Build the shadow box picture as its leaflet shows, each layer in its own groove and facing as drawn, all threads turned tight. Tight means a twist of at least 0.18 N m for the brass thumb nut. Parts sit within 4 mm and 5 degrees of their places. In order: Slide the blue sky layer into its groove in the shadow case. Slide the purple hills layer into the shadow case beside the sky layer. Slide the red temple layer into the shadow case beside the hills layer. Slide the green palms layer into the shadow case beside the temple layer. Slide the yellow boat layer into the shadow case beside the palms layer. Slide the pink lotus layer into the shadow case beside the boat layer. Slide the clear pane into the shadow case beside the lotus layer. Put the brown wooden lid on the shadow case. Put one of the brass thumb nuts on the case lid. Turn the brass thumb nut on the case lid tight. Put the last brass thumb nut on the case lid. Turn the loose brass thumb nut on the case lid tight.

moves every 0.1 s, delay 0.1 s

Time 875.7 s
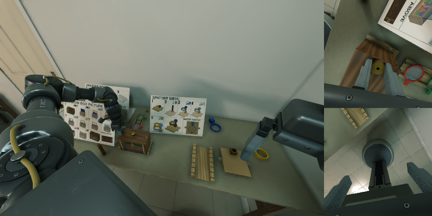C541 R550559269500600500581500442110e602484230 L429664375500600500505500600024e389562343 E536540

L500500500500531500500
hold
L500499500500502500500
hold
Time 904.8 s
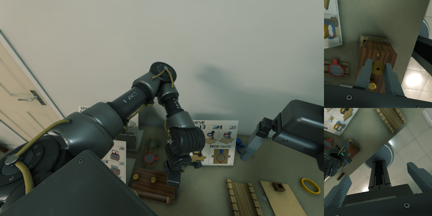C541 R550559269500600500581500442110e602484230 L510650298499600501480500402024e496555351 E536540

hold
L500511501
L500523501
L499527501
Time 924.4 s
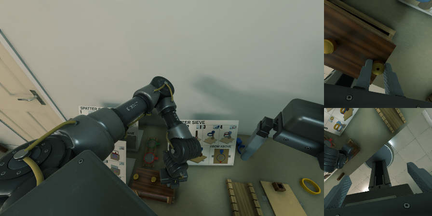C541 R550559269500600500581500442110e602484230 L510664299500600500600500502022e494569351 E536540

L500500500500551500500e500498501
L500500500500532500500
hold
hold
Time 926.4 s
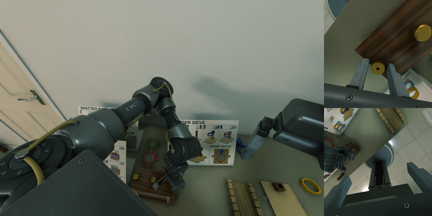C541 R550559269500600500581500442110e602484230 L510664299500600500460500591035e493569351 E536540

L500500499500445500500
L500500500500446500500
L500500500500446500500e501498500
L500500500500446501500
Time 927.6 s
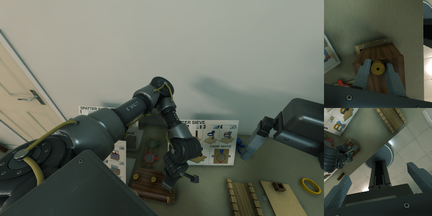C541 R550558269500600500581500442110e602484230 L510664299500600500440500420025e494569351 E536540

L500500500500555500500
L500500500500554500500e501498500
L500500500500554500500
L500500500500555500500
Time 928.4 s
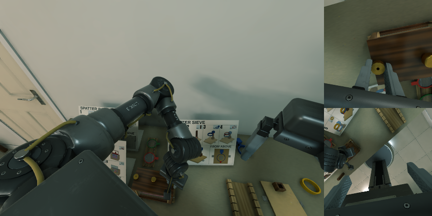C541 R551558269500600500581500442110e602484229 L510664298500600500423500564024e494569351 E536540

L500500500500554500500
L500500500500554500500e501498500
L500500500500554500500
L500500500500554500500
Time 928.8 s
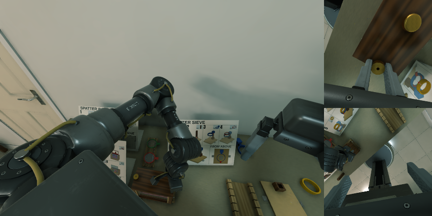C541 R550558269500600500581500442110e602484229 L510664298500600500493500600024e494569351 E536540

L500500500500554500500
L500500500500555500500e501498500
L500500500500554500500
L500500500500555500500
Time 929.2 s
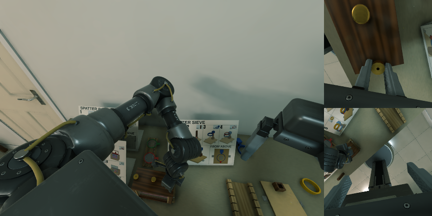C541 R550558269500600500581500442110e602484230 L510664298500600500568500574024e494569351 E536540

L500500500500555500500
L500500500500554500500e502498498
L500500500500554500500
L500500500500554500500
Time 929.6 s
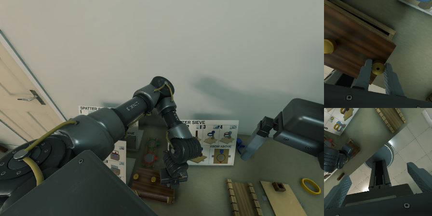C541 R550559269500600500581500442110e602484230 L510664298500600500600500501024e494569351 E536540

L500500500500551500500
L500500500500532500500
L500500500500511500500
L500500500500502500500
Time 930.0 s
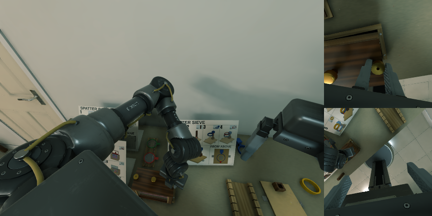C541 R550559269500600500581500442110e602484230 L510664298500600500584500446024e494569351 E536540

hold
L500500500500496500512
L500500500500477500500
L500500500500457500500e502497499
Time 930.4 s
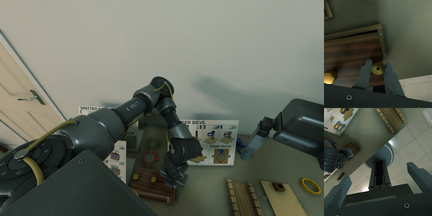C541 R550559269500600500581500442110e602484230 L510664299500600500587500451025e494569351 E536540

L500500500500448500500
L500500500500446500500
L500500500500446500500
L500500500500446500500
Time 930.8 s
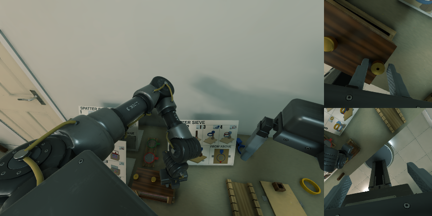C541 R550559269500600500581500442110e602484230 L510665299500600500597500526036e494569351 E536540

L499500500500446500500e501499499
L499500500500445500500
L500500499500446500500
L500500499500446500500
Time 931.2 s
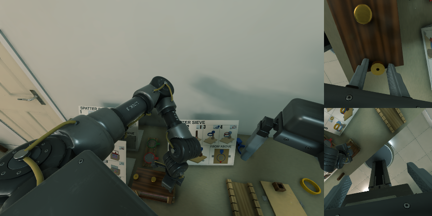C541 R550558269500600500581500442110e602484230 L510664299500600500548500588036e494569351 E536540

L500500500500446500500
L500500500500446500500e501499499
L500500500500446500500
L500499500500446500500
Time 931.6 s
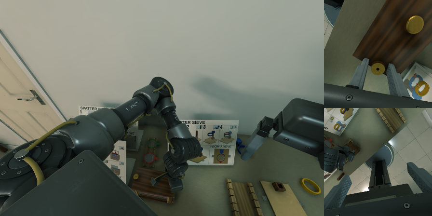C541 R550559269500600500581500442110e602484230 L510665298500600500479500598036e494569351 E536540

L500500500500445500500
L500500500500446501500e502499498
L500500500500446501500
L500500500500446500500
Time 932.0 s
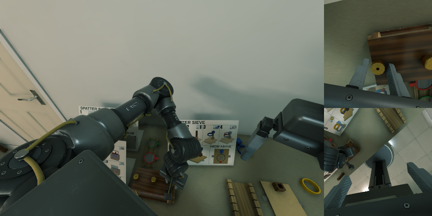C541 R551559269500600500581500442110e602484230 L510665299500600500410500543036e494569351 E536540

L500500500500446500500
L500500500501445500500e503499499
L500500500501446500500
L500499499500446500500
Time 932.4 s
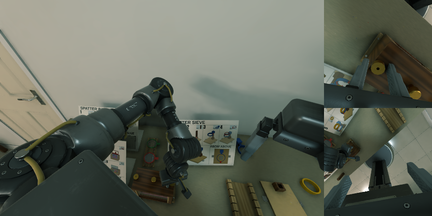C541 R551559269500600500581500442110e602484230 L510665299500600500407500464036e494570351 E536540

L500499499500446500500e500499501
L500500500500454500464
L500500500500493500500
L499500500500534500500
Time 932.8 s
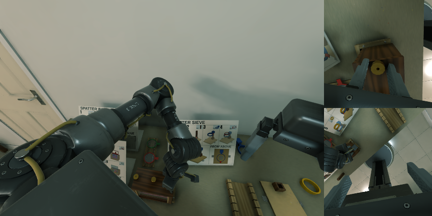C541 R550559269500600500581500442110e602484230 L510665298500600500448500414036e494570351 E536540

L500500500500554500500e501498500
L500500500500558500500
L500500500500559500500
L500500500500559500500
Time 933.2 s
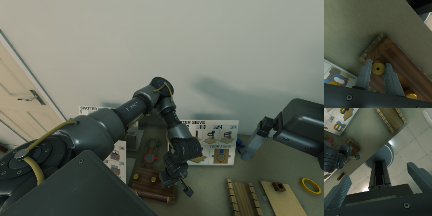C541 R550559269500600500581500442110e602484230 L510664299500600500403500474024e494569351 E536540

L500500500500558500500e502498498
L500500500500559500500
L500500500500559500500
L500500500500558500500
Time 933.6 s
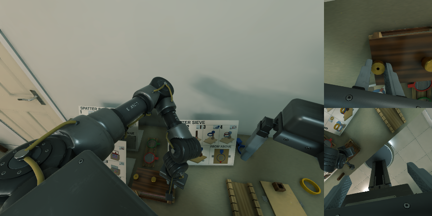C541 R550559269500600500581500442110e602484230 L510665299500600500419500558024e494569351 E536540

L500500500500558500500e502497499
L500500500500558500500
L500500500500558500500
L500500500500558500500
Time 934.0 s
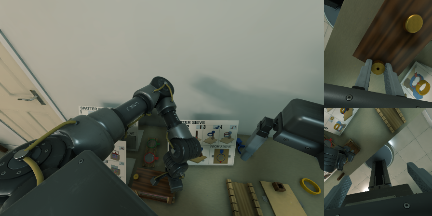C541 R550559269500600500581500442110e602484230 L510665299500600500491500600024e494569351 E536540

L500500500500559500500
L499500500500559500500e502498498
L499500500500559500500
L500500500500555500500
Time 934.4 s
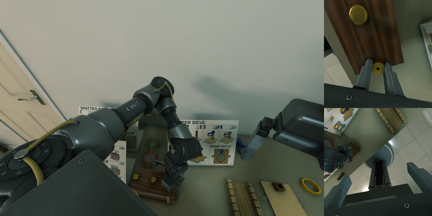C541 R550559269500600500581500442110e602484230 L510665298500600500571500571023e494569351 E536540

L500500500500535500500
L500500500500513500500
hold
hold
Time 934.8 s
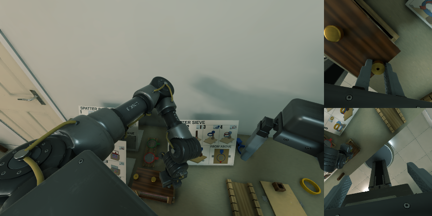C541 R551559269500600500581500442110e602484230 L510665298500600500593500536024e494569351 E536540

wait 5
L500500500500501500518
hold
hold
hold
hold
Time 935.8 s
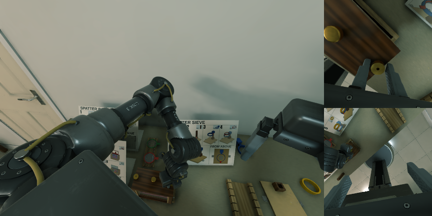C541 R550559269500600500581500442110e602484230 L510665299500600500593500536030e494569351 E536540

hold
L500498500
L500490500
L500479500
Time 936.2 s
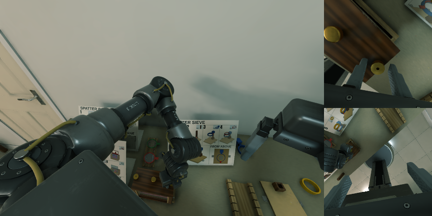C541 R550559269500600500581500442110e602484230 L510664299500600500594500535042e494569351 E536540

L500464499
L500452499e503450499
L500446500e500441496
L500445500e495433494
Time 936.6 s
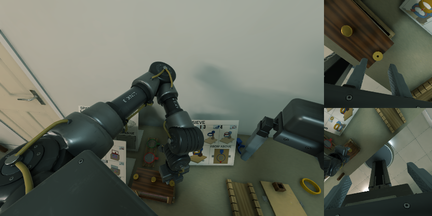C541 R550559269500600500581500442110e602484229 L510647298500600500594500535042e495554351 E536540

L500458499e502414476
L499471498e514396449
L500482500e513418447
L502491501e504463473
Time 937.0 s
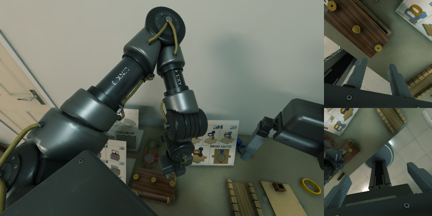C541 R551559269500600500581500442110e602484229 L510631298500600501594499535042e498518339 E536540

hold
hold
hold
hold
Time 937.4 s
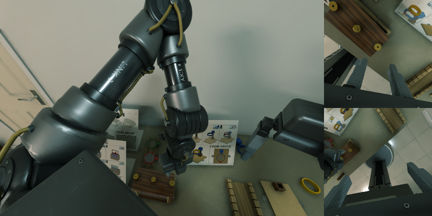C541 R550559269500600500581500442110e602484229 L510629299500600500594500535042e499509332 E536540

hold
hold
hold
hold
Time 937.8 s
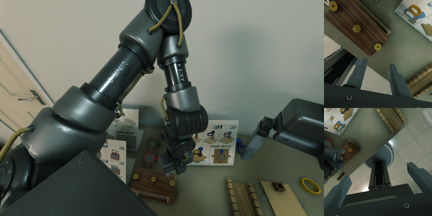C541 R550559269500600500581500442110e602484230 L510629299500600500594500535042e498509333 E536540

hold
hold
hold
hold
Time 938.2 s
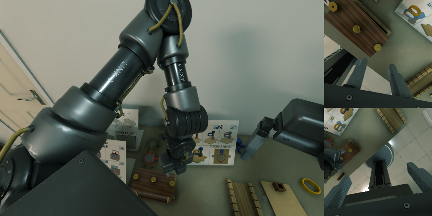C541 R551559269500600500581500442110e602484229 L510630299500600500594500535042e499509332 E536540

hold
hold
hold
hold
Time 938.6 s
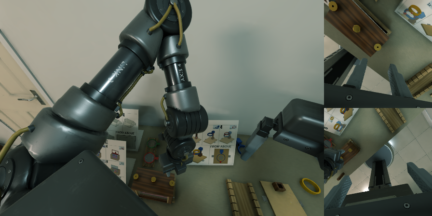C541 R550559269500600500581500442110e602484230 L510630299500600500594500535042e499509333 E536540

done
